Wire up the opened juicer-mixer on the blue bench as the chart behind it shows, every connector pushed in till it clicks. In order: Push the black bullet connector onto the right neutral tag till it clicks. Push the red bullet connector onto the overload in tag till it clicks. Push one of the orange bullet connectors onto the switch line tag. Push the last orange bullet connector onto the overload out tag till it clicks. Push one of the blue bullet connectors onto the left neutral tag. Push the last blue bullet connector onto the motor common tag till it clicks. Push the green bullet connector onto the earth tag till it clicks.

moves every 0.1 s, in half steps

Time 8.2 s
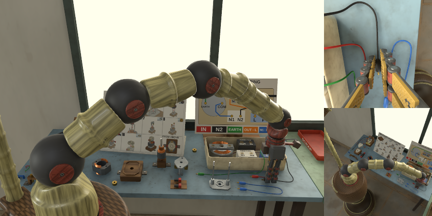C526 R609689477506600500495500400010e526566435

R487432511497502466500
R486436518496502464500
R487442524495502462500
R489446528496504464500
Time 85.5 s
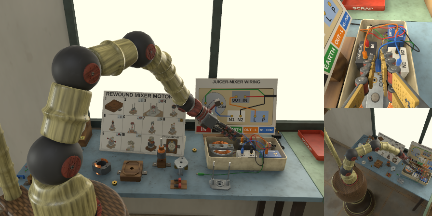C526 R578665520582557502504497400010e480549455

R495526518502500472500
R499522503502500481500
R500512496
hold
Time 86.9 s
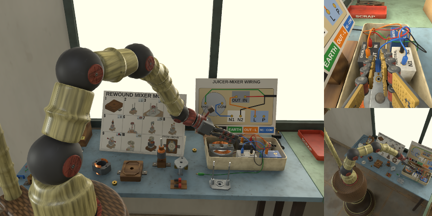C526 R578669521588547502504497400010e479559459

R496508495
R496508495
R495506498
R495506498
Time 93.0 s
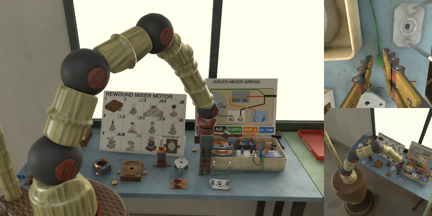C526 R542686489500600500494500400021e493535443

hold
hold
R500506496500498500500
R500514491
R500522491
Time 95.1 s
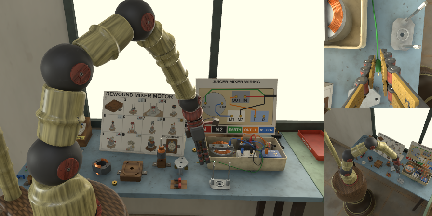C526 R541673489527596501505500400010e481526439

R519444540501488464500
R529460555501488464500
R531472560502488463500
R531480560504488462500
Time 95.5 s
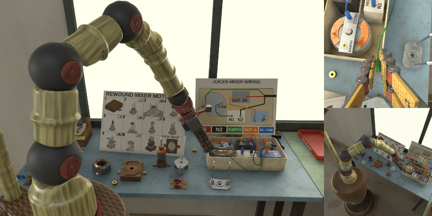C526 R548666501550586505513498401010e473527440

R533484560507488463500
R533488560507488463500
R536488560507488463500
R536490560509486463500
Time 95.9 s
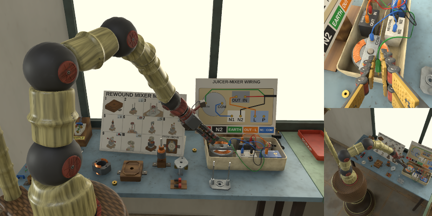C526 R555664514570571513521497402010e469537443

R534494557509486463500
R524506542509488464500
R514518524509490467500
R506524508508492476500
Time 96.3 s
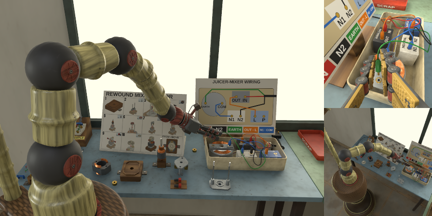C526 R559666523583551522528497404010e467551445

R500522500506494484500
R499512494
R499504494
hold
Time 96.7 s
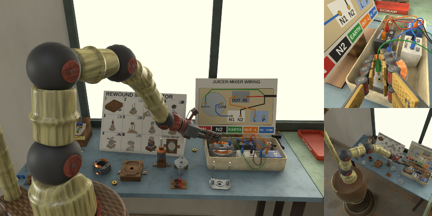C526 R559669523585547525530497405010e467557445

hold
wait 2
R500496496
R501496493
hold
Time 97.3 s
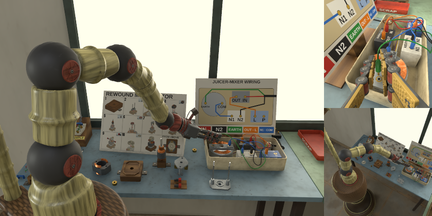C526 R559669522585547525530497405010e467557445

hold
hold
R499500498
R497504499
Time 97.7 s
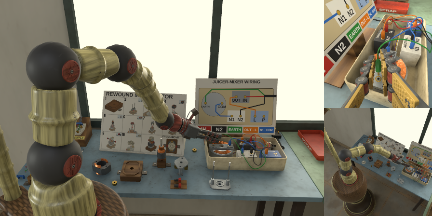C526 R559669522585547525530497405010e467557445

R496506497
R496506495
R496506495
R496506495
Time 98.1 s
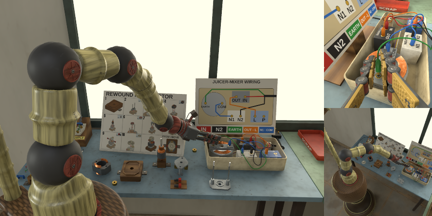C526 R558671522585547525529497404010e467558446

R496504495
R492504493
R489502492
R485500492
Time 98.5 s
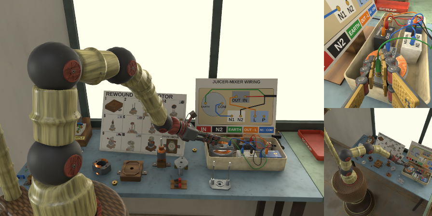C526 R558672522585546525529497404010e466559446

R482502491
R481504489
R482506491
R485508492
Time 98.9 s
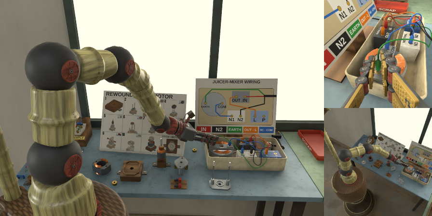C526 R555671521586545525529497404011e465558445

hold
hold
R492506493
hold
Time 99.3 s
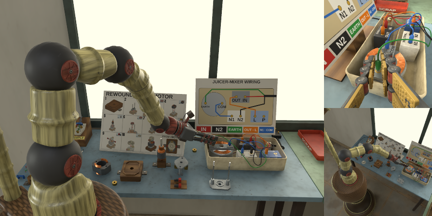C526 R555671521585546525529497404011e465558445

R494508492
R495512494
R497516493
R497522493
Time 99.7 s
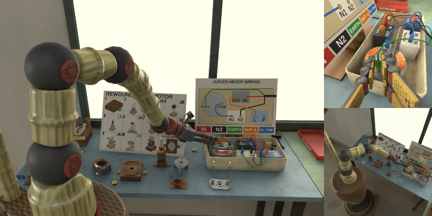C526 R555672521585545525529497404010e465558445

R498524492
R500528491
R500528491
R500526491
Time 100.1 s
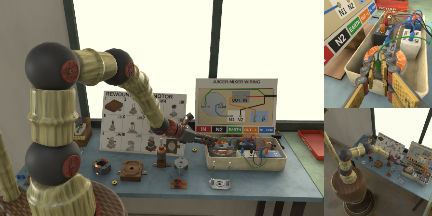C526 R555673521586545525529498404011e465560446

R500522491
hold
hold
Re500516491
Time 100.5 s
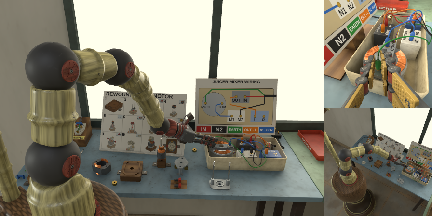C526 R555673521586545525529498404010e466560446

R498514492497498504510
R500504496497498504505
R500500496498500505510
R500498496
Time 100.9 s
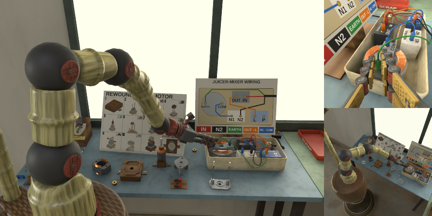C526 R555673521585547525530497405012e465560445

hold
R500498496500500500500
hold
hold
